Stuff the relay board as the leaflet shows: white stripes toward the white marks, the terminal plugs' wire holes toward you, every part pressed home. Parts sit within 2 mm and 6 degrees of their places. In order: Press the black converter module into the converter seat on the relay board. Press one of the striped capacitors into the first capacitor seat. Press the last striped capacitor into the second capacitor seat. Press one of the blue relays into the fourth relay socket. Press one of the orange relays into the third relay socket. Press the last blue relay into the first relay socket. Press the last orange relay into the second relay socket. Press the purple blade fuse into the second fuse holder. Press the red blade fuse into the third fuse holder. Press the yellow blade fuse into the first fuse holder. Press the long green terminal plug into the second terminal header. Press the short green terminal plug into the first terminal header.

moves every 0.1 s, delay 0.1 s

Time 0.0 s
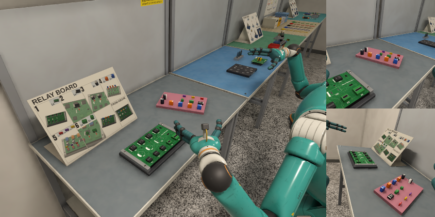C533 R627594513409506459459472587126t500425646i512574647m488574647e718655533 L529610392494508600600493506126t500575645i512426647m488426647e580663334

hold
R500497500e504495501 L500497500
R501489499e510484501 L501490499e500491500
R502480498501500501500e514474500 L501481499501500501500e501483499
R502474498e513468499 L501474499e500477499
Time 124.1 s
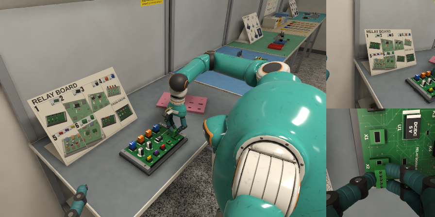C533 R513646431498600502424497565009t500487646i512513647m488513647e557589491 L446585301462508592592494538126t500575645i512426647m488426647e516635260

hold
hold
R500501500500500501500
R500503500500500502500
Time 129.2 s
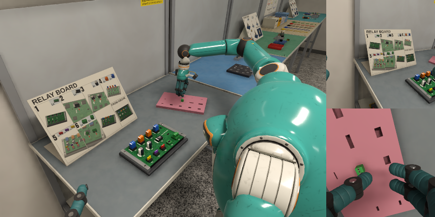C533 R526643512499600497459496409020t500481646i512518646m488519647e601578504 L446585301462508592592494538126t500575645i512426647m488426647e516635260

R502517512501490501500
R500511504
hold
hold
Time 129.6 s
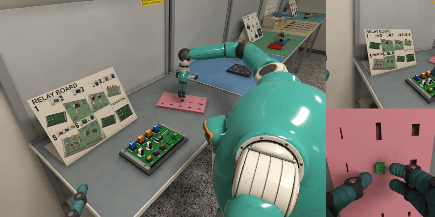C533 R527649518498600497472497404020t500481646i512518646m488519647e600580504 L446585301462508592592494538126t500575645i512426647m488426647e516635260

hold
R500506499500500499500
R500511499
R499514499
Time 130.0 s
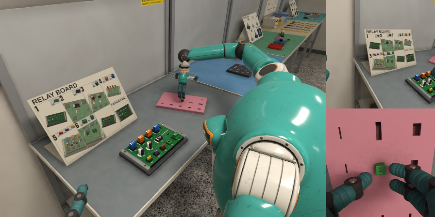C533 R527651517499600497472497404020t500481646i512518646m488519647e600581504 L446585301462508592592493538126t500575645i512426647m488426647e516635260

R500513500
R500511500
R500508500
hold
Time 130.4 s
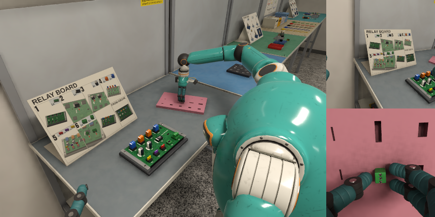C533 R527656517499600497472497404020t500481646i512518646m488519647e599583504 L446585301462508592592494538126t500575645i512426647m488426647e516635260

R500501500
Rt500505500i500496500m500495500
Ri500495500m500494500
Rt500505500m500494500
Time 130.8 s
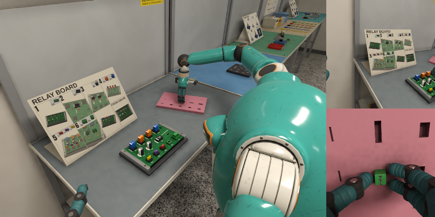C533 R527656517499600497472497404014t500484646i512516647m488515647e599583504 L446585301462508592592494538126t500575645i512426647m488426647e516635260

Rt500505500i500495500m500494500
Rt500501500i500495500m500497500
Ri500498500m500499499
Rt500505498i500498499m500496498
Rt500509496i500497498m500494497
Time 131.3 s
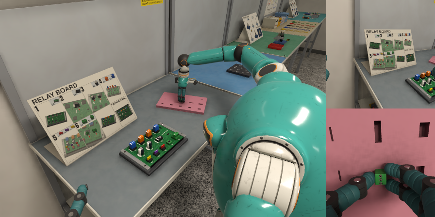C533 R527656517499600497472497404010t500485646i512513647m488513647e599583504 L446585301462508592592494538126t500575645i512426647m488426647e516635260

Rt500508497m500495498
R500498500
R500496500t500506498
R500493500i500496499
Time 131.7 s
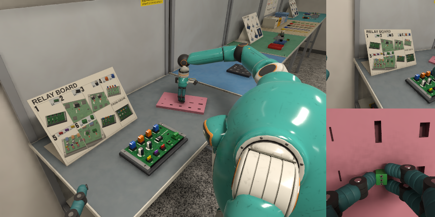C533 R527656517499600497472497404009t500487645i512513646m488512647e599583504 L446585301462508592592493538126t500575645i512426647m488426647e516635260

R500491500
R500489500m500494498
R500489500i500495498
R500492500t500507497
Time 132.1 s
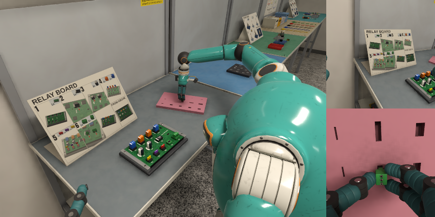C533 R527651518499600497472497404009t500487646i512513647m488512647e600581504 L446585301462508592592494538126t500575645i512426647m488426647e516635260

R500497500499500500500
hold
hold
R499495498500501500500t500508497i500494498m500493498
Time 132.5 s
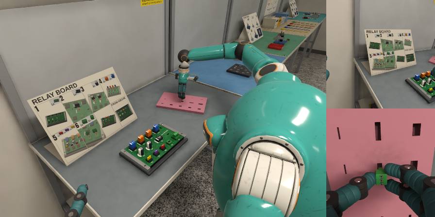C533 R527650517499600496472496404008t500487645i512513646m488512647e600581504 L446585301462508592592493538126t500575645i512426647m488426647e516635260

R498489494500504500500t500509496m500492497
R496484484501510500500t500510496i500493497
R494482473500516500500
R490482459500524500500e496490500
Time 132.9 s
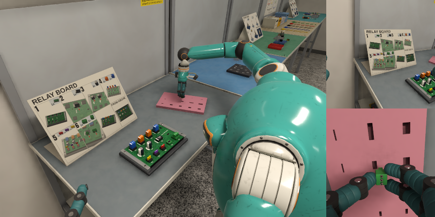C533 R526645512499600497462497408008t500487645i512512646m488512647e600578504 L446585301462508592592494538126t500575645i512426647m488426647e516635260

R488484448500530500500
R487487441500534500500m500491497
R486489439500536500500t500511496
R485492439500537500500
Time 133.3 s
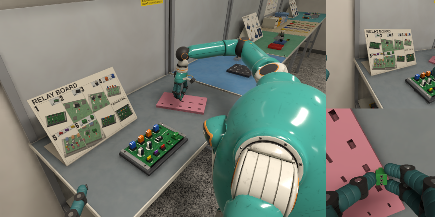C533 R521638489497600498425496434008t500487645i512512646m488512647e594577504 L446585301462508592592494538126t500575645i512426647m488426647e516636260

R485494439500537500500i500493497
R486497438500537500500e462504493
R486499437500537501500
R486500438500537501500
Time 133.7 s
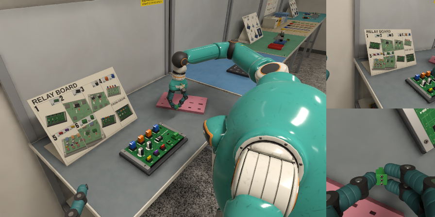C533 R514636462496600500402496483007t500488645i512512646m488512647e578579501 L446584301462507592592494538126t500575645i512426647m488426647e516635260

R486503438499537500500
R486505439500537501500
R487508441500535501500
R489512450500530501500
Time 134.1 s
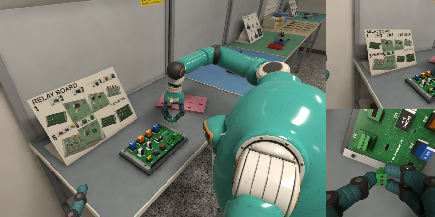C533 R508638435496600502407495537007t500488645i512512646m488512647e555584490 L446585301462508592592493538126t500575645i512426647m488426647e516635260

R492515463500523500500e469509476
R495516479499514500500
R498515492
R500509499
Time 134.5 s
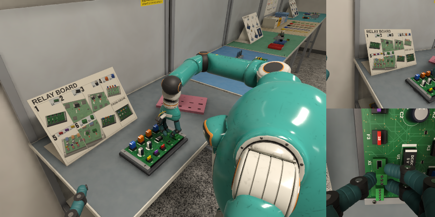C533 R505644421497600503422496562007t500488645i512512646m488512647e546588483 L446585301462508592592493538126t500575645i512426647m488426647e516635260

R500503500
R500500500500500501500
hold
hold
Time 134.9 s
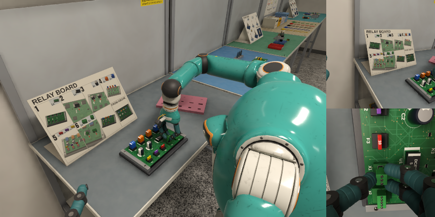C533 R505646421496600503422495562007t500488645i512512646m488512647e547589483 L446585301462508592592494538126t500575645i512426647m488426647e516635260

R500502500502499499500
R501503500504499499500
R501504500503499500500
R501505501
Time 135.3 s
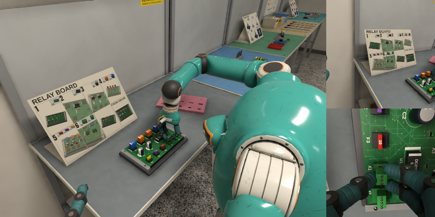C533 R506647421497600506421494561007t500488645i512512646m488512647e545589482 L446585301462508592592493538126t500575645i512426647m488426647e516635260

R501504501
R500503501
R500504500
R500506500
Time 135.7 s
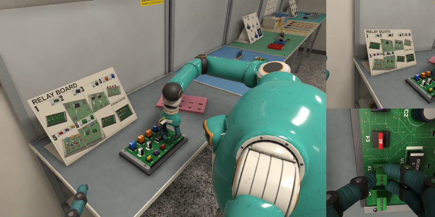C533 R506648421497600506421493561007t500488645i512512646m488512647e546590482 L446585301462508592592494538126t500575645i512426647m488426647e516635260

hold
R500504500
hold
hold
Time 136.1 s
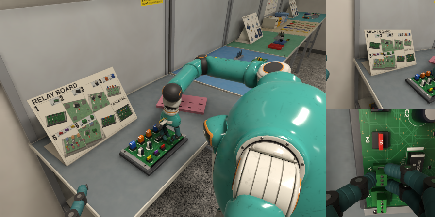C533 R506649421496600506421493561007t500488645i512512646m488512647e545590482 L446585301462508592592493538126t500575645i512426647m488426647e516635260

Rt500512494i500491497m500488495
Rt500519490i500486494m500483492
R500506500t500521489i500484493m500481491
R500508500t500521489
